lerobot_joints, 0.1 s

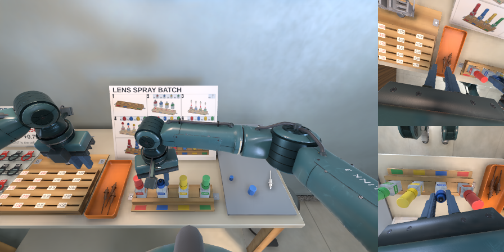R joints 73 0 -88 82 74 -89 -113, 400 89 891, -2 0 -100, -26 96 1, 24. L joints 47 63 -44 117 72 -99 -135, 417 308 962, 11 0 -99, 2 -100 0, 20. Torso joints 425. Base. Head 0 40. Camera 114 0 1362, 76 0 -64, 0 -100 0
{"right_j1.pos": 72.7, "right_j2.pos": -0.5, "right_j3.pos": -88.4, "right_j4.pos": 82.2, "right_j5.pos": 73.6, "right_j6.pos": -89.5, "right_j7.pos": -112.7, "right_grip.pos": 22, "left_j1.pos": 47.0, "left_j2.pos": 63.1, "left_j3.pos": -44.4, "left_j4.pos": 116.6, "left_j5.pos": 71.7, "left_j6.pos": -98.8, "left_j7.pos": -135.3, "left_grip.pos": 18, "t1.pos": 424.8, "forward.pos": 0.0, "left.pos": 0.0, "turn_left.pos": 0.0, "pan.pos": 0.1, "tilt.pos": 40.1}

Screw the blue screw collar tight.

{"right_j1.pos": 70.8, "right_j2.pos": -0.7, "right_j3.pos": -86.5, "right_j4.pos": 82.4, "right_j5.pos": 71.1, "right_j6.pos": -91.2, "right_j7.pos": -88.6, "right_grip.pos": 15, "left_j1.pos": 47.0, "left_j2.pos": 63.1, "left_j3.pos": -44.4, "left_j4.pos": 116.6, "left_j5.pos": 71.7, "left_j6.pos": -98.8, "left_j7.pos": -135.3, "left_grip.pos": 18, "t1.pos": 424.8, "forward.pos": -0.2, "left.pos": -0.2, "turn_left.pos": 0.0, "pan.pos": 0.0, "tilt.pos": 40.1}
